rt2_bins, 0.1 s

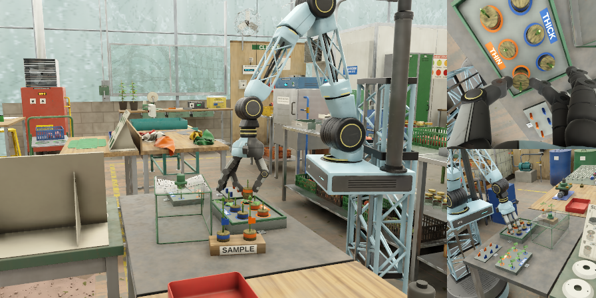R 449 176 93, 2 9 -100, 97 -23 0, 30, tips 0 -29 176, 30 96 176, 0 24 178, -30 95 176. Base. Camera 549 1517 451, -1 -99 -16, -100 1 -1

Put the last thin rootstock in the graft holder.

0 128 128 125 127 129 128 229 128 128 128 128 128 128 128 128 128 128 128 128 128 128 128
